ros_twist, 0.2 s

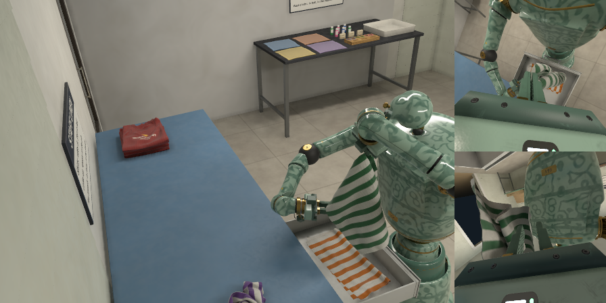R 420 -22 957, -89 45 -4, -46 -89 1, 26. L 379 84 1267, -37 -48 -80, -22 88 -43, 3. Base. Camera 1118 1033 1986, -22 -83 -51, -95 31 -9

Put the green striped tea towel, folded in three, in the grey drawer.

right_twist: {linear: {x: -0.137, y: 0.079, z: 0.002}, angular: {x: 0.00, y: 0.00, z: 0.00}}
right_gripper: {position: 0.026}
left_twist: {linear: {x: 0.000, y: 0.000, z: 0.000}, angular: {x: 0.00, y: 0.00, z: 0.00}}
left_gripper: {position: 0.002}
cmd_vel: {linear: {x: 0.000, y: 0.000}, angular: {z: 0.00}}
